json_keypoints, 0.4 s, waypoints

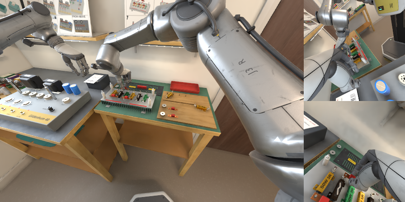R 682 118 79, 0 0 -100, 95 -31 0, 0, tips 17 38 134, 17 62 135, 7 47 74, -11 44 65. L 693 344 169, 0 0 -100, 22 97 0, 20, tips 16 -33 134, 25 -68 135, 7 -68 136, -11 -43 71. Base. Head -5 41. Camera 141 -4 420, 75 -6 -65, -8 -100 0
{"right": {"points": [681.5, 118.0, 199.1, 672.4, 121.5, 79.1, 691.4, 115.3, 79.1], "thumb": [16.6, 38.2, 133.7], "index": [17.4, 61.9, 135.2], "middle": [6.8, 47.0, 74.1], "ring": [-11.1, 43.7, 65.3]}, "left": {"points": [693.6, 344.7, 289.2, 697.8, 363.6, 169.1, 689.0, 324.8, 169.3], "thumb": [15.6, -32.5, 134.2], "index": [25.4, -68.4, 135.5], "middle": [7.0, -68.5, 135.8], "ring": [-10.5, -43.2, 71.1]}, "base": [0.0, 0.0, 0.000], "head": [-0.082, 0.708]}

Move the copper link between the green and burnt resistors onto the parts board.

{"right": {"points": [662.7, 75.3, 243.0, 653.4, 78.9, 123.0, 672.7, 72.7, 123.0], "thumb": [17.5, 49.0, 130.6], "index": [19.1, 52.2, 131.9], "middle": [6.8, 47.1, 69.7], "ring": [-11.1, 45.5, 60.8]}, "left": {"points": [693.6, 344.8, 289.2, 697.8, 363.7, 169.2, 689.0, 324.9, 169.3], "thumb": [15.4, -32.1, 134.2], "ring": [-10.6, -43.4, 70.5]}, "base": [0.0, 0.1, 0.000]}
